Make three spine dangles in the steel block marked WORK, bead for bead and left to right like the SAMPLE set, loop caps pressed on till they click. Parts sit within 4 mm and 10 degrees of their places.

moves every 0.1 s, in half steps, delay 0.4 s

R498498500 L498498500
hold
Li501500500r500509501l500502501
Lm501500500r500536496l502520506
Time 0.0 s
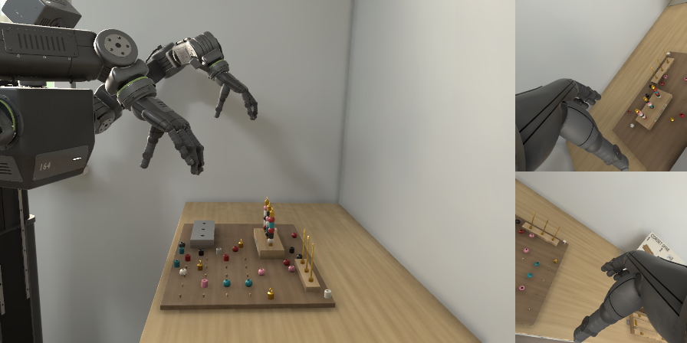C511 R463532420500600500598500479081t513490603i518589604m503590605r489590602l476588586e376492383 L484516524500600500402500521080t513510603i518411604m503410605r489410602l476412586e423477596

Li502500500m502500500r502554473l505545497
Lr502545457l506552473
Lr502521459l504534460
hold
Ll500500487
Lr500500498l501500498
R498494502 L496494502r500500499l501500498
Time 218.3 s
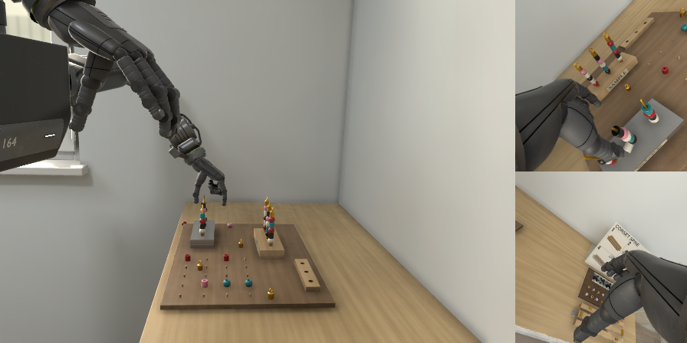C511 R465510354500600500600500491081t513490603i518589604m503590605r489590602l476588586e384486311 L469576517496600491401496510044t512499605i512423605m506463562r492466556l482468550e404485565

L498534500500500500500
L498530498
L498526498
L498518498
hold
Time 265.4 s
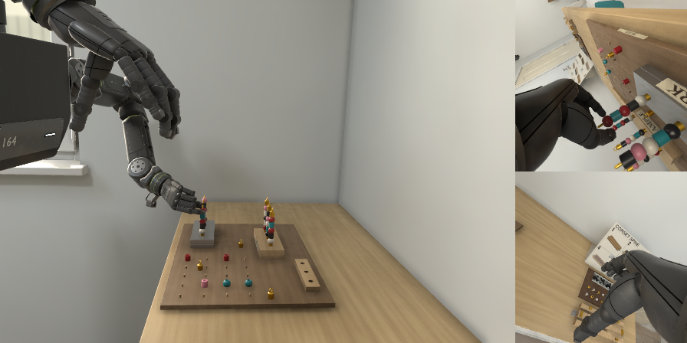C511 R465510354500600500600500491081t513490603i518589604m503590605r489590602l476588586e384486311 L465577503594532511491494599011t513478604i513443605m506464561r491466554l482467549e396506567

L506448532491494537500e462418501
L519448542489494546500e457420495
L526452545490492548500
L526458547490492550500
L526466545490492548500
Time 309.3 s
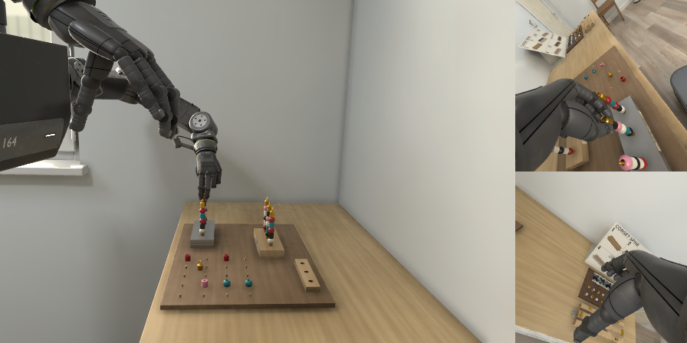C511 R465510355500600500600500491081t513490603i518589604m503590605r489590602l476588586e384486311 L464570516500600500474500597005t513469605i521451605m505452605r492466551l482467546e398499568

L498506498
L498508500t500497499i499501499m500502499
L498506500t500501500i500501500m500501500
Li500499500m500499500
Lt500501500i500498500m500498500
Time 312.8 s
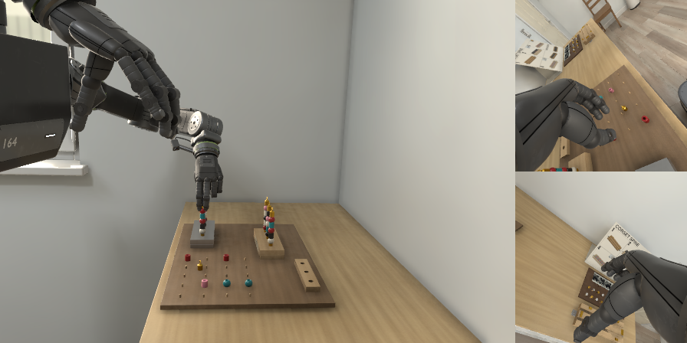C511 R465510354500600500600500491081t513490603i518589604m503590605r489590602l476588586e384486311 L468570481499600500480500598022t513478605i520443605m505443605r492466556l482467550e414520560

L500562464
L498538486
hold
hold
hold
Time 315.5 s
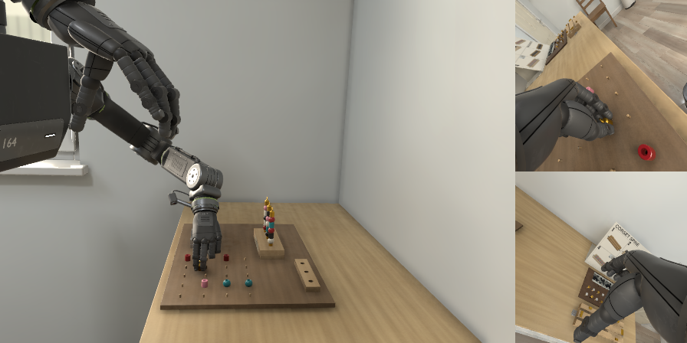C511 R465510354500600500600500491081t513490603i518589604m503590605r489590602l476588586e384486311 L469597464500600499483501599006t513471605i521454606m505451606r492466556l482467550e422541544

Lr500500498l500500498
Lr500499498
hold
hold
hold
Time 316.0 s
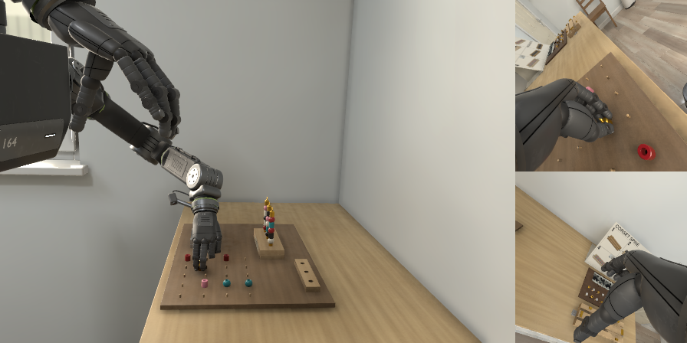C511 R465510354500600500600500491081t513490603i518589604m503590605r489590602l476588586e384486311 L469598464500600499483501599004t513470605i520453606m506452606r492466553l483467548e422541544

hold
L500498502
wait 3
L498484502
L497464506
L496434521t499493498l500499500
L495412539
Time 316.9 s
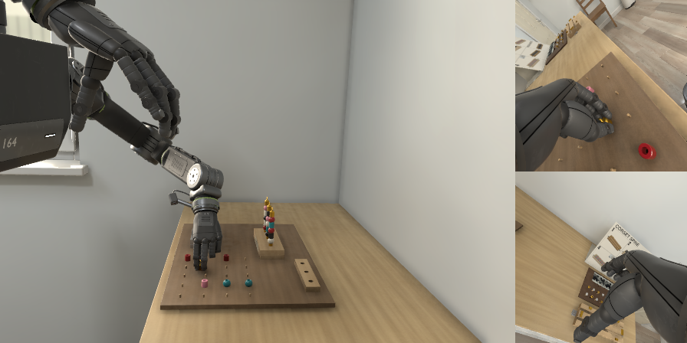C511 R465510354500600500600500491081t513490603i518589604m503590605r489590602l476588586e384486311 L470597464500600499483501599004t513469605i520453605m505452606r492466551l482467546e422541544

L493394555
L492384567
L489384578
L489390588
L488406602
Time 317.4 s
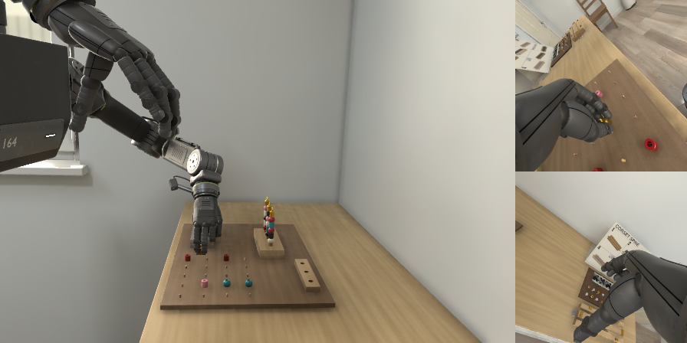C511 R465510354500600500600500491081t513490603i518589604m503590605r489590602l476588586e384486311 L469587468500600499483501599004t513470605i520453605m505452606r492465551l482466546e421537548

L488426616
L486454631
L485474639
L485490643
L487496643
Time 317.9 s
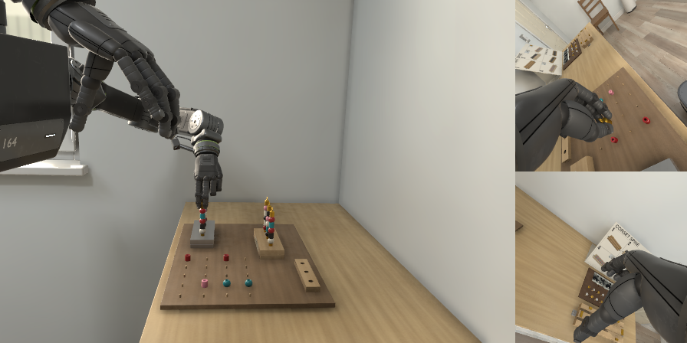C511 R465510354500600500600500491081t513490603i518589604m503590605r489590602l476588586e384486311 L468567483500600499483501599004t512470605i520453605m505452606r492465551l482466546e414521559

L487508637
L487518625
L489528592
L493534557
L495526529
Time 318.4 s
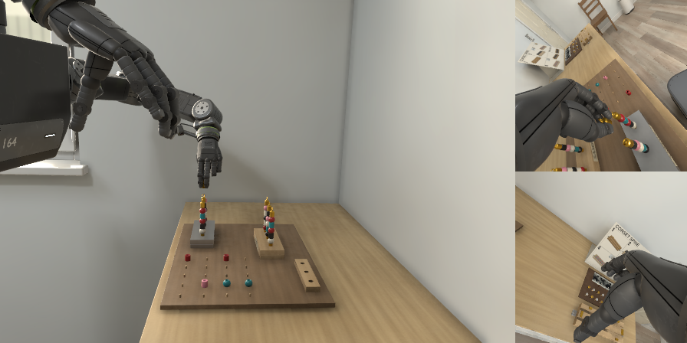C511 R465510355500600500600500491081t513490603i518589604m503590605r489590602l476588586e384486311 L465561513500600499483501599004t512470605i520453605m505452606r492465551l482466546e400501567

L497516510
hold
hold
hold
hold
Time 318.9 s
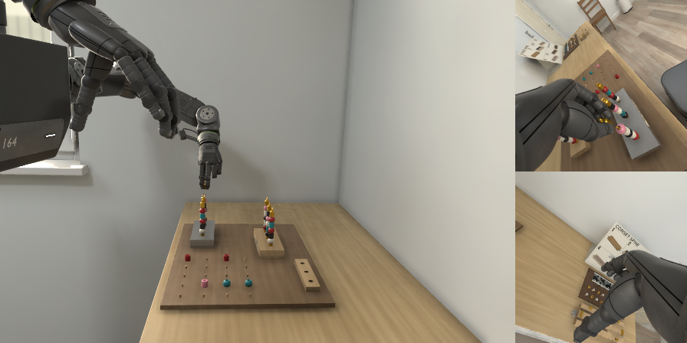C511 R465510355500600500600500491081t513490603i518589604m503590605r489590602l476588586e384486311 L464566528500600499483501599004t512470605i520453605m505452606r492465551l482466546e396495568

hold
L496506500
L496514499
L496520499
L496520499
L496518500
L496518500t500495499m500504499
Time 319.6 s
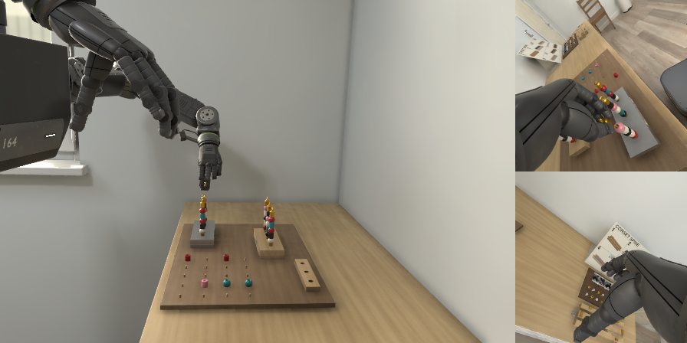C511 R465510355500600500600500491081t513490603i518589604m503590605r489590602l476588586e384486311 L463567529500600499483501599004t512470605i520453605m505452606r492465551l482466546e396495568

Lt500498500i500501500m500501500
Lt500501500i500499500m500499500
Li500498500
Lt500502500i500498500m500498500
Lt500502500i500497500m500497500
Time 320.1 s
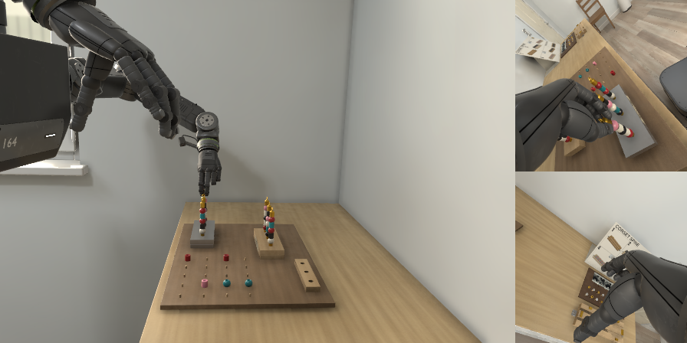C511 R465510355500600500600500491081t513490603i518589604m503590605r489590602l476588586e384486311 L463571529500600499483501599005t512470605i520453605m505452606r492465551l482466546e397497568

Lt500505499i500494500m500494499r500500501
Li500495500r500500502l500500501
Lt500503499m500497499l500501502
Lt500501500l500501502
Lm500501500r500500502l500501502
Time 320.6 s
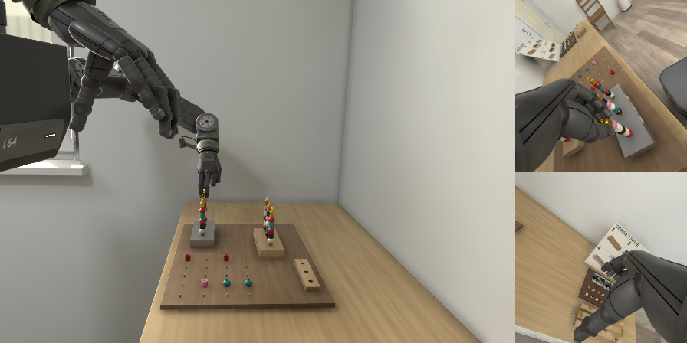C511 R465510355500600500600500491081t513490603i518589604m503590605r489590602l476588586e384486311 L463572529500600499483501599010t512473605i520450605m505449607r492465551l482466546e397497568

hold
Ll500500501
Lr500501501
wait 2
L500498500
Lt500497500i500503500m500503500
Lt500494500i500505500m500505500
Li500506500m500505500
L498498500t500495500i500506500m500506500
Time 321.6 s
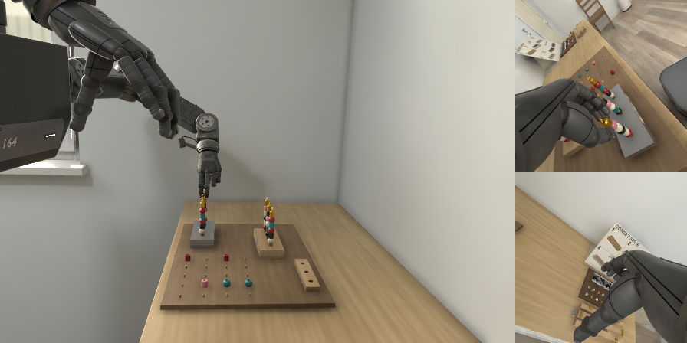C511 R465510355500600500600500491081t513490603i518589604m503590605r489590602l476588586e384486311 L463572529500600499483501599017t512476605i520446605m505446605r492466555l482467549e397497568

Lt500495500i500506500m500506500
Lt500499500m500502500
Lt501493497i499503498m500502498
Lt501487495i498504498m500504497r500500498l501500498
Lt502482493i498506497m500507496
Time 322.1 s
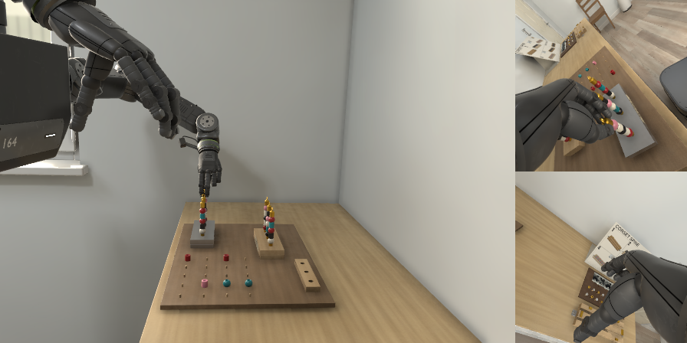C511 R465510355500600500600500491081t513490603i518589604m503590605r489590602l476588586e384486311 L463572529500600499483501599007t512471605i520452606m505452606r492467555l482467549e397497568

L498506500t502485494r500500497
L498512500i498508497m499508496l501500498
Lt501486495r500500498
Lr500500498l500500498
L498506500
